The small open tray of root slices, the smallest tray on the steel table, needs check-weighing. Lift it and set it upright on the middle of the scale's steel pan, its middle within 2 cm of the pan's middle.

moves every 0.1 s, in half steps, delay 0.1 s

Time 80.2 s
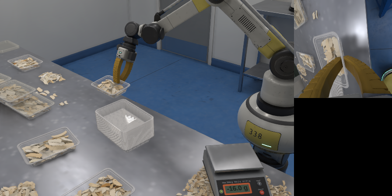C530 R457663572466587465561549562000e566558551

hold
hold
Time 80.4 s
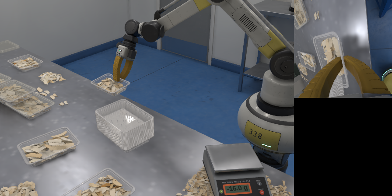C530 R457662572466587465561549562000e566558551

hold
hold
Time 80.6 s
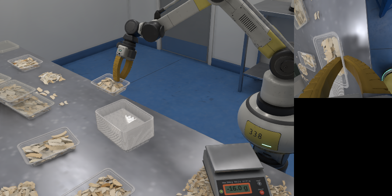C530 R457662572466587465561549562000e566558551

R500482496
R500460492
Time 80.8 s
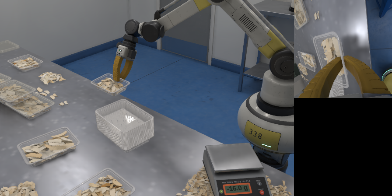C530 R457661572466587465561549562000e566557551

R503442480498498502500
R505438466
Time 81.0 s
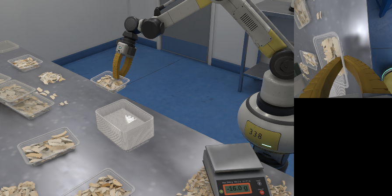C530 R457655570466587464560550562000e568554549

R510438438498494502500
R515448412498492502500
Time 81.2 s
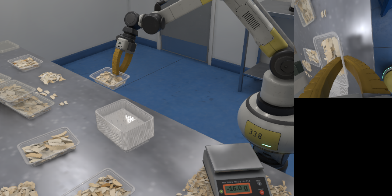C530 R458648565466586463559550563000e571550546

R519464395496488504500
R526480389496488504500
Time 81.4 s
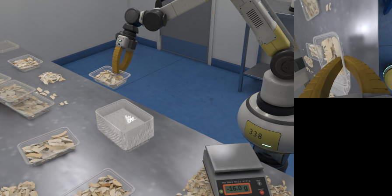C530 R460644554466586462556551565000e575546541

R532492387496486502500
R536496387496486500500
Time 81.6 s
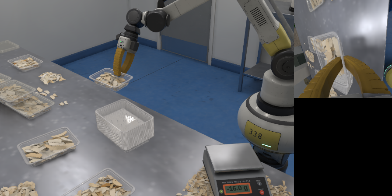C530 R463643542467585459553552567000e578543537

R540500391496486500500
R544500389496484502500
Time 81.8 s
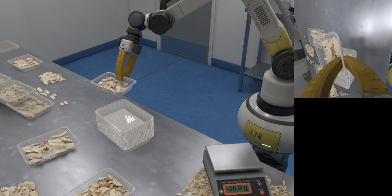C530 R467643531469585457550553569000e581540533

R550500392496482502500
R554498394498482500500
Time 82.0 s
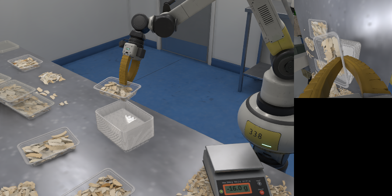C530 R472643520470584455545554571000e584538529

R557498398498482498500
R561500400498480498500
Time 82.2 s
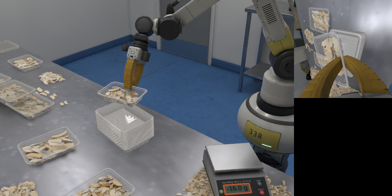C530 R478643509474584453541554574000e587536525

R567500404498480500500
R571500408498480500500
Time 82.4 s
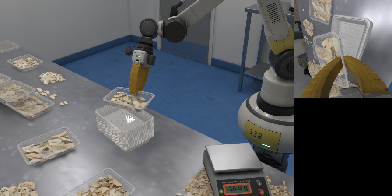C530 R484643499477584451535554576000e591534523

R575498410498478500500
R577500412500478498500
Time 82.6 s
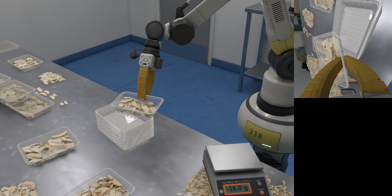C530 R492643489481584449529554579000e595532520

R581500419500478498500
R587500423498478500500
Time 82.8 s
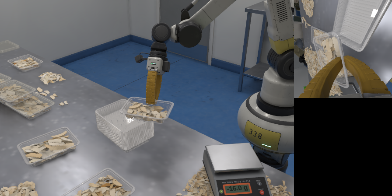C530 R501643480485584449524554581000e599531518

R588498427498478500500
R594498429498478498500
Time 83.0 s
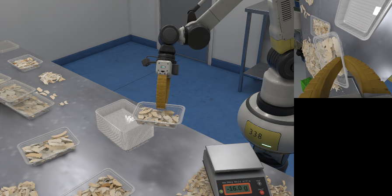C530 R510643473488584447517554582000e604529517

R598500435498480498500
R600500441498480500500
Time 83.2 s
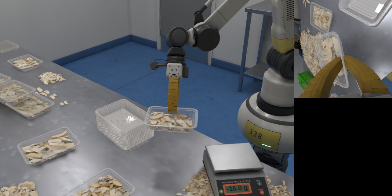C530 R520643466493584446512554583000e610528516

R606500447498480500500
R608504451500480498500
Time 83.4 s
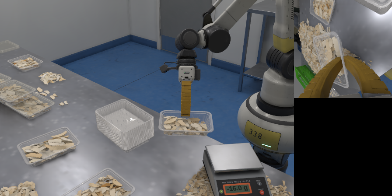C530 R531643460496584446505554584000e616527516

R607510459500482498500
R609518466498484498500
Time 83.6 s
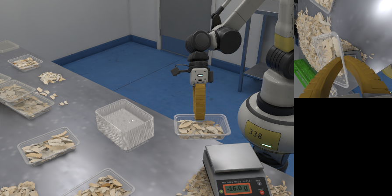C530 R542644455500584446500554584000e621526517

R599532475498488498500
R585546483498492498500
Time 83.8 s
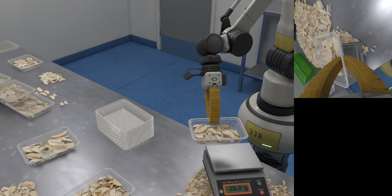C530 R552647453502584446497554584000e625526518

R558554490
R536556495
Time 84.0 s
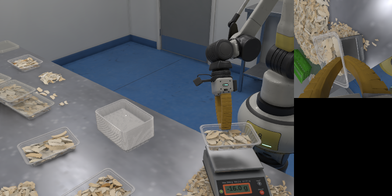C530 R559653451503584445495555583000e623526517

R516546499
R506534500
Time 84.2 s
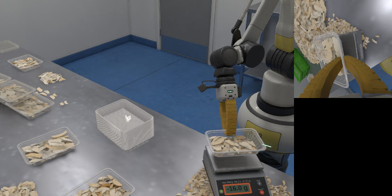C530 R561658451503583445496555583000e617527514

R502518502
hold
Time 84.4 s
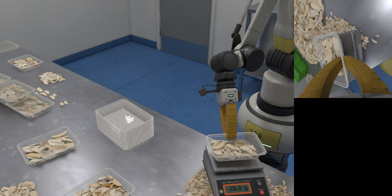C530 R562660451504584445496555584000e614527512

hold
hold
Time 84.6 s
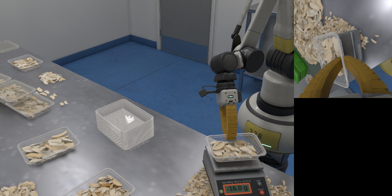C530 R562660451504584446496555584000e614527512

hold
hold
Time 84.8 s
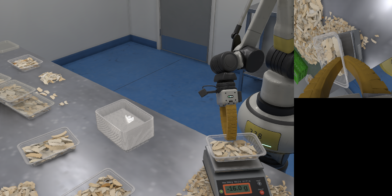C530 R562660451504584446496555584000e614527512

hold
R500502500
R500506500
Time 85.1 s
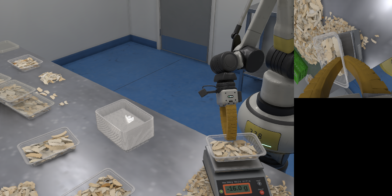C530 R562660451504584446496555584000e614527512

R498510500
R498512500
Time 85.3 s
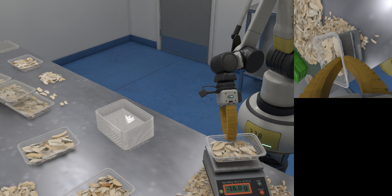C530 R562661451504584445496555584000e612528512

R500512500
R500510500
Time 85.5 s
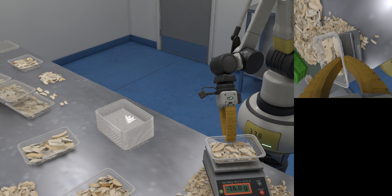C530 R561663451504584445496555584000e610528511

R500510500
R500510500
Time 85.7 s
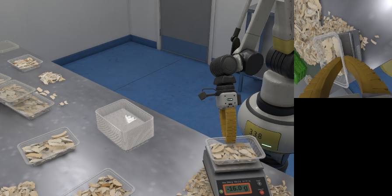C530 R562664451504584445496555584000e609528510

R500510500
R502510500
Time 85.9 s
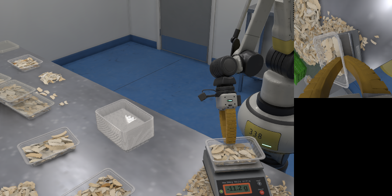C530 R561665451503584445496555584000e607529509

R500498500
hold
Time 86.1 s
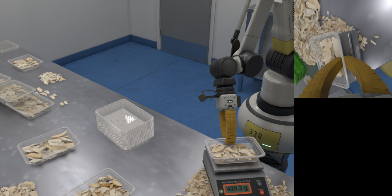C530 R562665451503584445496555583000e607529509

hold
hold
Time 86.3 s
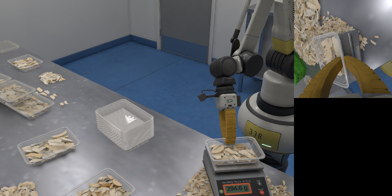C530 R562665451504584446496555584000e608529509

hold
hold
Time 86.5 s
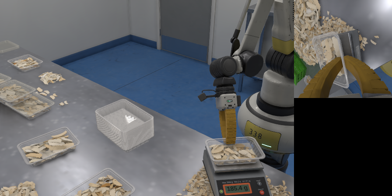C530 R561665451504584445496555584000e608529509

hold
R500500500500500500524
